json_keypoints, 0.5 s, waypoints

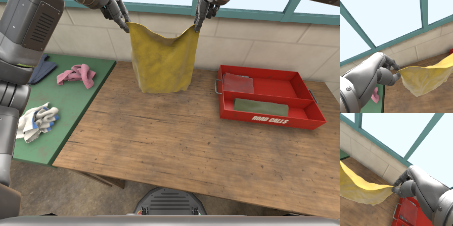R 598 -89 1157, 18 17 -97, 98 -1 18, 0, tips 14 38 125, 17 53 126, 6 43 71, -10 40 63, -21 39 57. L 600 149 1151, 17 -27 -95, -98 0 -17, 0, tips 16 -43 122, 23 -51 124, 6 -45 63, -10 -43 56, -22 -42 51. Base. Head 0 52. Camera 89 0 1370, 58 0 -82, 0 -100 0
{"right": {"points": [577.0, -109.3, 1273.0, 588.3, -88.4, 1154.9, 607.9, -88.6, 1158.4], "thumb": [13.9, 38.2, 125.3], "index": [16.7, 52.7, 126.0], "middle": [6.2, 43.4, 71.3], "ring": [-9.8, 40.5, 63.1], "little": [-21.1, 39.4, 57.1]}, "left": {"points": [579.5, 180.7, 1265.0, 589.8, 148.6, 1149.4, 609.5, 148.5, 1152.9], "thumb": [15.8, -42.8, 122.2], "index": [23.3, -51.2, 124.0], "middle": [6.3, -45.2, 62.6], "ring": [-10.1, -43.3, 55.9], "little": [-21.9, -42.0, 51.2]}, "base": [0.0, 0.0, 0.000], "head": [0.001, 0.908]}

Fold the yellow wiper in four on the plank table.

{"right": {"points": [581.3, -109.8, 1270.9, 587.8, -88.9, 1152.5, 608.2, -89.1, 1155.4], "thumb": [17.1, 65.3, 114.4], "index": [20.9, 29.1, 114.7], "middle": [6.2, 43.4, 68.4], "ring": [-9.8, 40.5, 60.1], "little": [-21.1, 40.4, 55.1]}, "left": {"points": [583.7, 182.5, 1263.2, 589.7, 151.2, 1147.1, 609.5, 151.1, 1149.8], "thumb": [17.5, -56.7, 116.4], "index": [19.5, -36.4, 116.6], "middle": [6.3, -44.4, 63.2], "ring": [-10.0, -42.9, 55.8], "little": [-21.5, -41.9, 51.2]}, "base": [0.0, 0.1, 0.000]}
